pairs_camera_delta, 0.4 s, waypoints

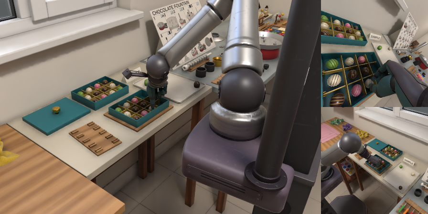R -30 -12 1221, -1 85 52, -4 -52 85, 1, tips 15 35 124, 16 58 126, 6 44 74, -10 40 66, -21 39 59. Camera 1430, 2 -85 -52

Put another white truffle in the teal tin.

position x=+1 y=-15 z=-7 rotation rx=+0.0 ry=-0.4 rz=-0.3 grip=+14 thumb thumb_x=-1 thumb_y=-11 thumb_z=+1 index index_x=-1 index_y=+10 index_z=+0 middle middle_x=+0 middle_y=+0 middle_z=+1 ring ring_x=+0 ring_y=+0 ring_z=+0 little little_x=+0 little_y=+0 little_z=+1
